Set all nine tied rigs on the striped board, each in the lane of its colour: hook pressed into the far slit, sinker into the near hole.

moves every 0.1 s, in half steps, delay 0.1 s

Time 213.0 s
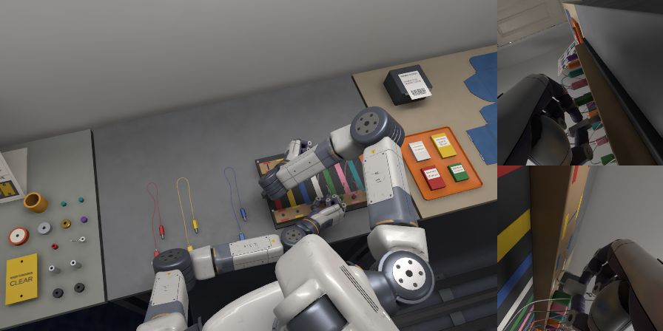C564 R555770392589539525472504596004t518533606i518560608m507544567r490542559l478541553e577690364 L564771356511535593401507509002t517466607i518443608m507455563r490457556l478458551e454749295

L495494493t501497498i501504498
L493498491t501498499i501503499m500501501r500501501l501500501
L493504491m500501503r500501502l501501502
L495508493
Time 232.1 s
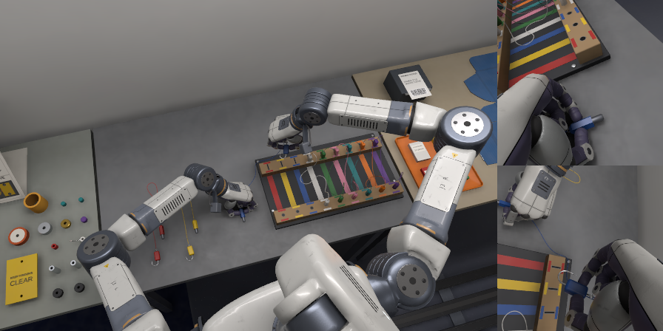C564 R530745384526596502405526517005t519532606i518559608m507545566r490542560l478541554e615674351 L497787348506595470404497472001t517466606i518442607m507456565r491460558l479460552e418724299

R501500504504502497500 L501456496504500501500
R501500508507506495500 L503446494508502501500t501494497m500499499r500498499l500499499e478466501
R500500512513510492500 L507436489516504500500
R500500518517514490500 L512436484522504501500
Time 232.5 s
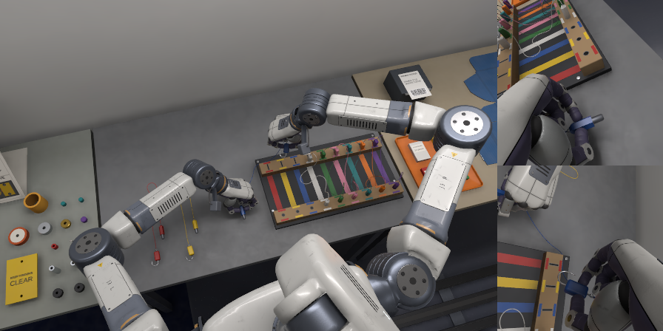C564 R530745385529596505406527520005t518532606i518559608m507545566r490542560l478541554e615673352 L498778348505596474404497473002t518466606i518442607m507455563r490458556l478459551e415720299

R503500524522518487500 L523438477529506502500
R504500528526522486500 L533442471533508502500
R504502528528524484500 L544448464536508501500
R503504526528524484500 L547452461536508501500
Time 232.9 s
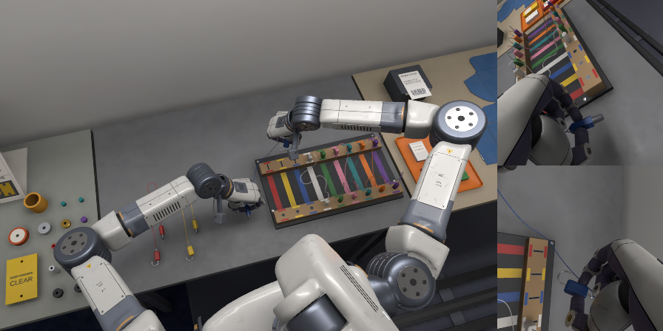C564 R531745390538591515412531537005t518532606i518559608m507545566r490542560l478541554e611671353 L503766343503600494403501477002t518466606i518442607m507455563r490458556l478458551e410713298

R505506520528524484500 L549454461536508501500
R508510511528524484500e462492515 L549456461537506503500
R510516499528524484500e462494515 L551456461537506503500
R513520488528522484500e460502515 L551456461536508501500
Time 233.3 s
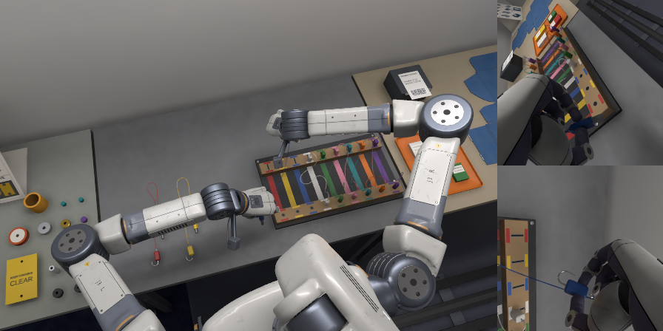C564 R533746394551582524424531557005t518532606i518559608m507545567r490542560l478541554e605669356 L512756336501598520402505482002t518466606i518442607m507455563r490458556l478458551e409711299

R514522484526522484500e458506516 L550460463536508501500
R514522482528524484500 L550462467537508503500
R513524480528524484500t499502499r500500499 L548472482537508503500
R514526482528524482500t499501499 L548482498537508503500
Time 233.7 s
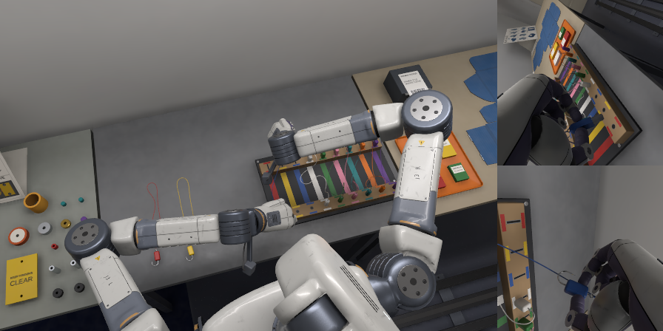C564 R536750391564571530437526574005t518532606i518559608m507545567r490542560l478541554e597670359 L523748330502590544401507489002t518466606i518442607m507455563r490458556l478458551e415713303

R514524486526524482500 L549496518537508503500
R513524490526524484500t500502499l501500499 L549506532536508501500
R512524496528522484500t500501500 L548512544536508501500
R510524501528522484500 L549518548536508501500
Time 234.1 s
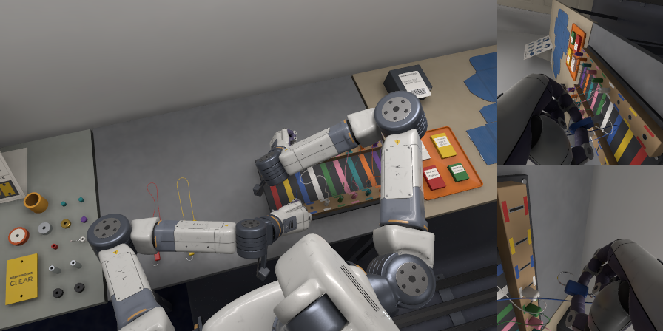C564 R540754389576558530453516587005t518532606i518559608m507545567r490542559l479541554e585675362 L532747335503576565400507497002t518466606i518442607m507455563r490458556l478458551e424717307

R510524503526522484500 L547518548537508503500e541528509
R510526503524522485500l500500501 L546522544537508503500e539530505
R510528503520518487500 L546524540538508501500e536534499
R508530503515514490500 L543526535536508501500
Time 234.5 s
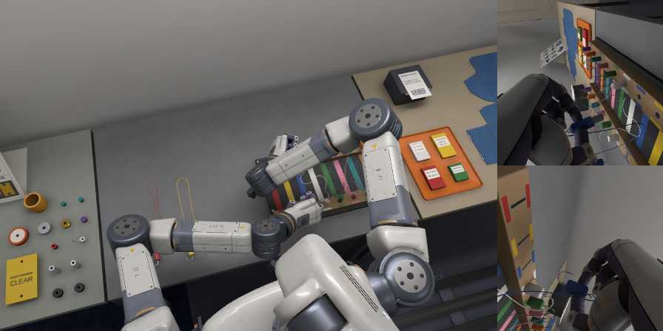C564 R542758389586544527468504595005t518532607i518559608m507545567r490542559l479541554e574683364 L542750345506557582400505504002t518466606i518442607m507455563r490458556l478458551e432723309

R508532503509508495500e471528498 L538526525533506502500
R506534503506504497500 L531524518529506502500
R504530501 L522518511522504501500
R500524498 L515512506514504500500
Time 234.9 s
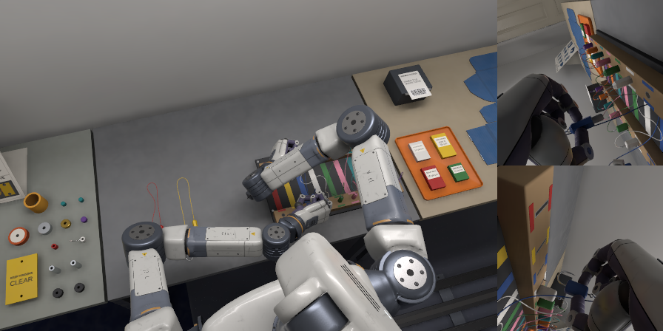C564 R544765390589539525473499596005t518532607i518559608m507545567r490542559l478541554e568689364 L549754351509538592400502509002t518466606i518442607m507455563r490458556l478458551e439730307

L508504503
R500504500 L502502502
hold
hold
hold
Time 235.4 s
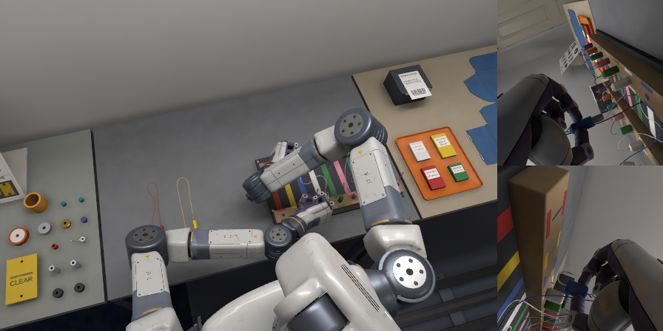C564 R544767389589539525473499596005t518532607i518559608m507545567r490542559l478541554e568691363 L551755351510534593401502510002t518466606i518442607m507455563r490458556l478458551e440733305

R500502500 L500506500
L500516500502500500500
R498506500 L500530502
R498508500498502498500 L502540502
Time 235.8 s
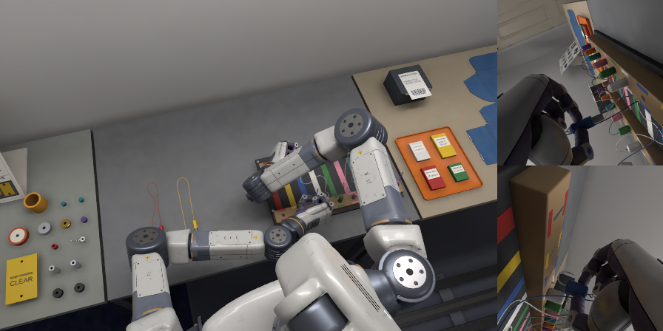C564 R544767389589539525473499596005t518532607i518559608m507545567r490542559l478541554e568691363 L551757352510534594401502510002t518466606i518442607m507455563r490458556l478458551e440733305

R498508498 L502546502500498500500
R500508500498502500500 L502548500
R500508500 L502540500500500498500
R500508500 L500532500
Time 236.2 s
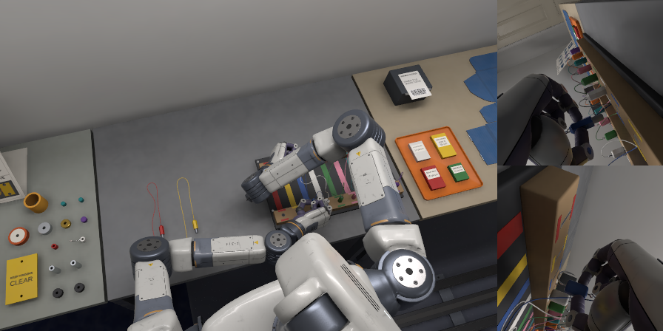C564 R544769389589539523474500597005t518532607i518559608m507545567r490542559l478541554e567693363 L551766352510534594400502509002t518466606i518442607m507455563r490458556l478458551e441739300

R500508500 L500524500t500495498i501507497r500499500
R500506500 L498518500
R500504500 L500510500
R500504500 L500506500
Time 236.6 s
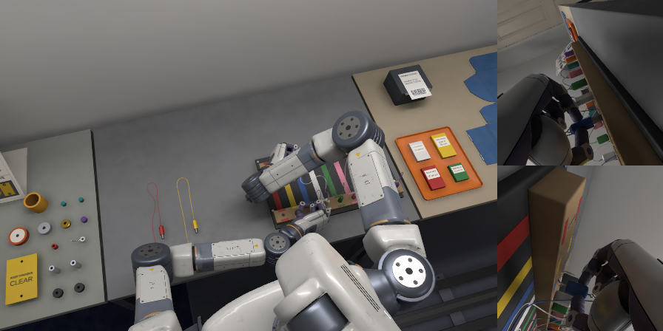C564 R544770389589539523475500597005t518532607i518559608m507545567r490542559l478541554e567694363 L551771352510534594401503510002t518466606i518443608m507455563r490457556l478458551e442742297

hold
Rt501502498i500497498 Lt501495498i501505497
Rl500500499 L498502502t501497499i501503498
Rt501503498i501496498m500500499r500500499 Lt501498499m500501502r500500501l500500501
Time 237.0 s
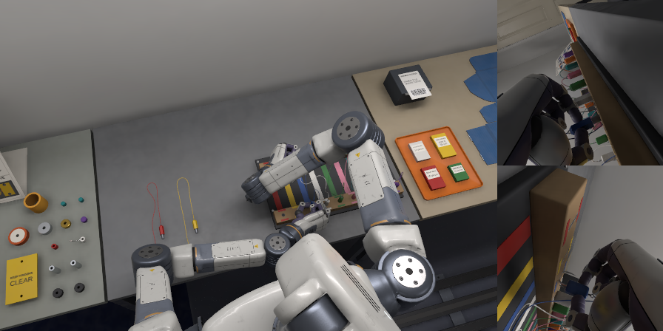C564 R544770389589539523475500597004t518533606i518559608m507545567r490542559l478541554e567694363 L551771352510534594401503510002t517466606i519443608m507455563r490457556l478458551e442743297

Ri501495498m500500498r500501498l500501498 Lr500501502l501501502
Rt501503499m500500497 Lm500501503
Rt501510495i502488494m500500499 Lt501494498i501506497r500501502l501501502
Rt502519489i504481487l501500500 Lt501489495i502511494l500500501
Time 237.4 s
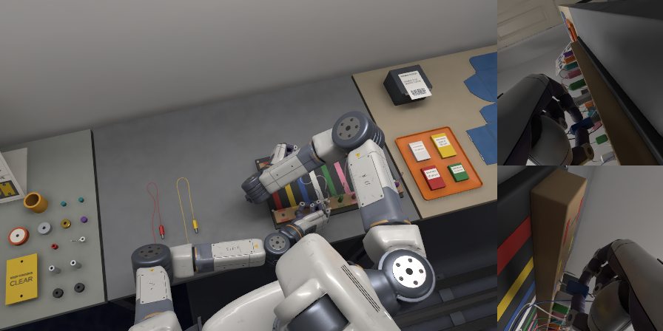C564 R544770389589539523474500597004t518533606i518559608m507545564r490543557l478541552e567694363 L551771352510534594401503510001t518466606i519443607m507456566r490458558l479459553e442743297

Rt503524485i505477483 Lt502483491i503516490m500500499r499500500
Rm500500499l500500499 L500502500t503479487i504520485m500499498r499499498l500499498
Rt504525484i506475482r500500499 Lt503477485i504522483
Lt503481488i504518486m500499498r500499497l500499498
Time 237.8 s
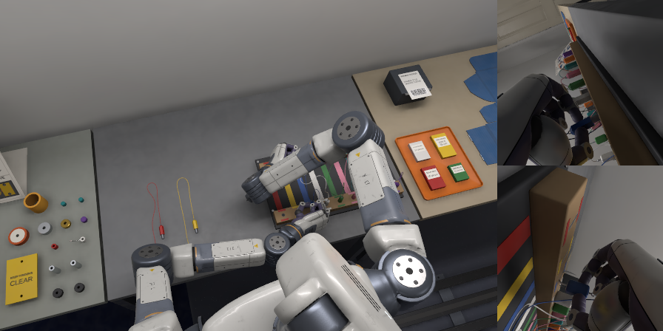C564 R544770389589539523475500597003t517534606i518559608m507545564r490543557l478542552e567694363 L551771352510534594401503510001t518465606i519443608m507455565r490458558l478459553e442743297

Lt502485492i503515490m500500498l500499498
Lt502489494i503512492m500500498r500499498
R500504500
L500502500e501496506
R500508500
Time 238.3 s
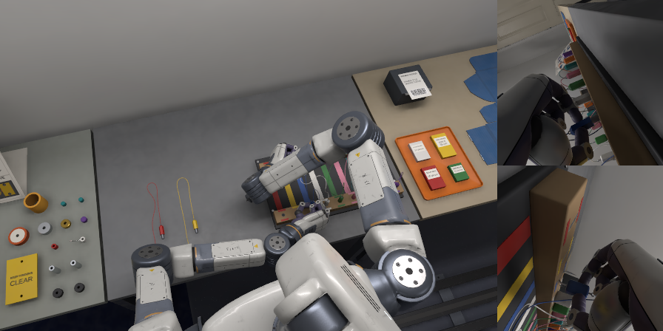C564 R544771389589539523475500597003t517534606i518559608m507545563r490543556l478542551e567694363 L551771352510534594401503510001t518465606i518443608m507455562r490457555l478458550e442743297

R500512500498500498500 L500504502
R500516500 L500508500t502486492i503514490r500500501l500500501
R500520500 L500510500t502483490i504516488
R500520502 L500514500t503481488i505519486
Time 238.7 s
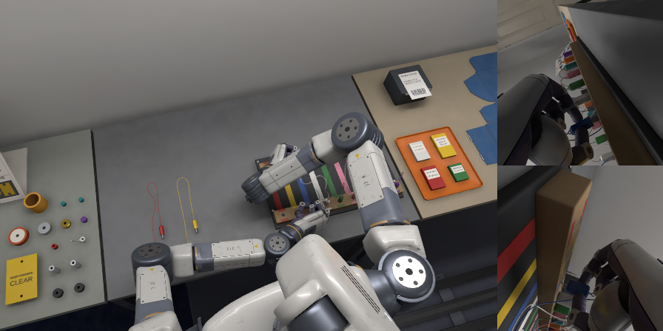C564 R544772389589539523475501597003t517534606i518559608m507545563r490543556l478542551e566695363 L551771352510533594401503510001t518465606i519443608m507455562r490457555l478458550e442742297

R502524502 L500514502t503478486i505521484
R502528502 L500516502t504476484i506522482
R502532502 L500518502t504475483i506523481
R502532502 L498520502
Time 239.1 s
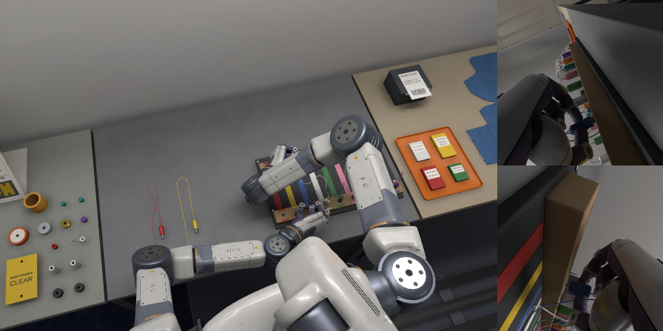C564 R544773389589539523475500597002t515535605i518559608m507545563r490543556l478542551e566696363 L551773352510533594401503510001t517465606i518443608m507455562r490457556l478458551e442743297

R503532504 L499522504
R503522504 L499518504
R502520502 L497520504
R504520499 L497522506
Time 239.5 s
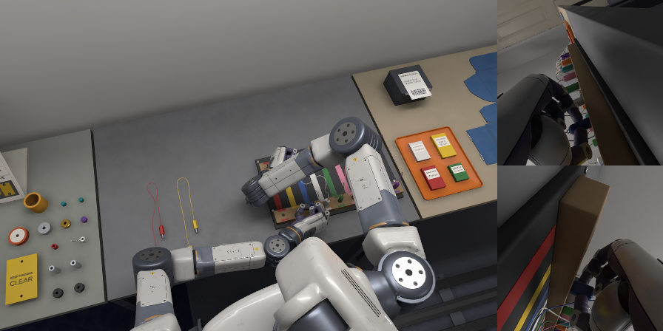C564 R544775389589539523475499597002t515535605i518559608m507545563r490543556l478542551e566698362 L551774351510533594401503510001t517465606i518443608m507455562r490457556l478458551e442744296

L497522506
hold
hold
R502518500t503513493i503486492 Lt503486492i503514492
R502516500t500499500i500499500 L497516506t501500500i500501500
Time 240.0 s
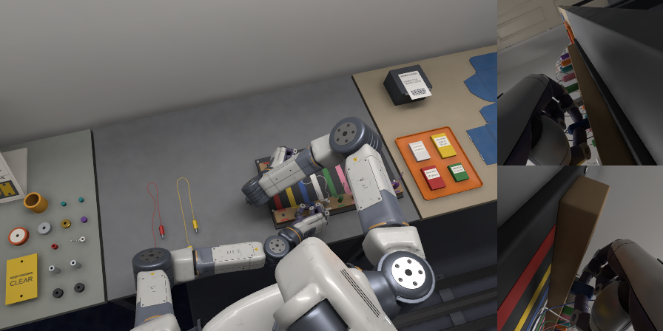C564 R544775389589539523475499597002t515535605i518559608m507545563r490543556l478542551e566698362 L551774351511533594401503510001t515464606i518442608m507455562r490457556l478458551e442744295

R504510499t500498500i500502500 L497512506t501502500i500498500
R504504499t501495501i500503500 L497502506t501505501i499496500
R502498500t501493501i499506500m500499503r500499502l500499501e494490501 L499492506t500507501i499493499m500501503r500501502l500501501
R498490498t502494501i499506500m500500506r500499504l500500503 L498488500t501505500i499494499m500501506r500502505l501503503
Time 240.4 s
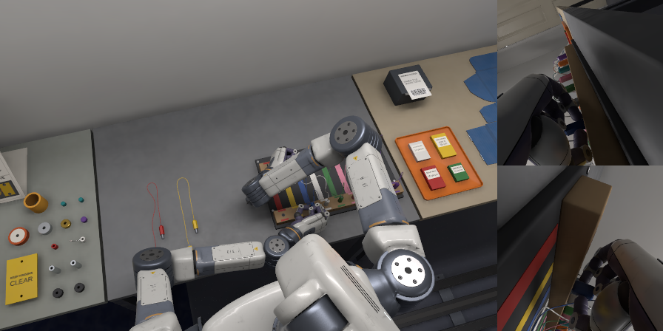C564 R544775389589539523475501597007t514531606i518563608m507544563r490543556l478541551e566698362 L551775352510534594401503510006t515468606i518439608m507455562r490457556l478458551e442745295

R492484497t502498500m500500506l500499503 L499484490t502502500m500500507r500501504l501501503
R485480496500500500500t502500500i500501499m499500506r500499506l501498506 L495480480i500499500m500500506l501501505
R479474495498498502500i500499499m499499505 L493468477496498501500i500501500m499500505r500502504
R479468495492494503500r500499505l501499504 L484458474492498501500m499501504l500500503
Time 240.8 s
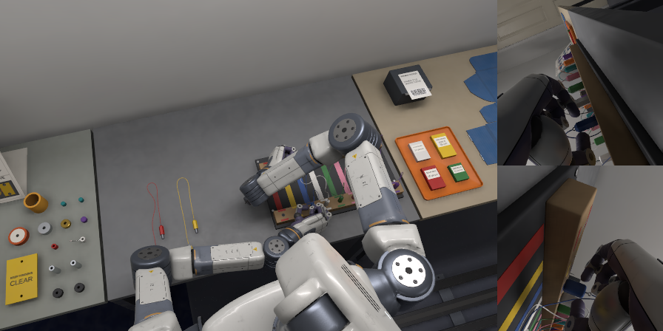C564 R542772388589539523474501597013t516528606i517567608m506544571r490541562l478539557e565695363 L550772349510534594401503510011t517471607i517434608m507456570r490458561l478460556e441743296

R481464494487488506500i500499500m500500502r500500502 L466452472486498500500r500501503l500500502e462464519
R485464496481484511500t501500500r500500501 L446452471482498498500m500500502r500500502e445456513
R483466496478480513500 L423458470476496499500e426448504
R477468495474478514500 L409466468472494500500r500500501e414444491
